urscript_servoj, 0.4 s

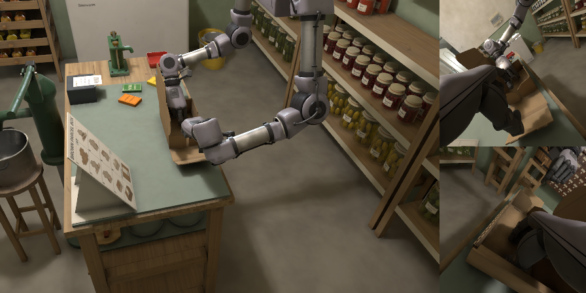R joints -3 -3 78 -145 79 82, 333 -50 830, -2 -1 -100, -1 100 -1, 33, tips 15 22 125, 22 69 125, 5 71 125, -11 41 66, -27 38 59. L joints -6 24 83 -103 84 79, 329 201 920, 0 -26 -97, -1 97 -26, 30, tips 15 -15 110, 24 -78 111, 5 -44 74, -11 -40 66, -27 -38 60. Torso joints 620. Base. Camera 588 1114 1726, -26 -71 -66, -95 30 6
servoj([-0.0551, -0.0478, 1.3627, -2.5385, 1.3733, 1.4235]) # right
rq_move(168) # right
set_thumb([0.015, 0.022, 0.125]) # right
set_index([0.022, 0.069, 0.125]) # right
set_middle([0.005, 0.071, 0.125]) # right
set_ring([-0.011, 0.041, 0.066]) # right
set_little([-0.027, 0.038, 0.059]) # right
servoj([-0.1113, 0.4192, 1.4500, -1.7982, 1.4667, 1.3776]) # left
rq_move(174) # left
set_thumb([0.015, -0.015, 0.110]) # left
set_index([0.024, -0.078, 0.111]) # left
set_middle([0.005, -0.044, 0.074]) # left
set_ring([-0.011, -0.040, 0.066]) # left
set_little([-0.027, -0.038, 0.060]) # left
set_torso([0.620])
set_base([0.000, 0.000, 0.0000])

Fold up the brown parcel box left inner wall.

servoj([-0.0520, -0.0492, 1.3356, -2.5561, 1.3620, 1.4203]) # right
rq_move(139) # right
set_thumb([0.014, 0.021, 0.125]) # right
set_index([0.022, 0.070, 0.125]) # right
set_middle([0.005, 0.087, 0.130]) # right
set_ring([-0.011, 0.040, 0.067]) # right
servoj([-0.0496, 0.3760, 1.1317, -1.8050, 1.4176, 1.1143]) # left
rq_move(168) # left
set_thumb([0.015, -0.013, 0.111]) # left
set_index([0.024, -0.080, 0.112]) # left
set_middle([0.005, -0.044, 0.073]) # left
set_torso([0.619])
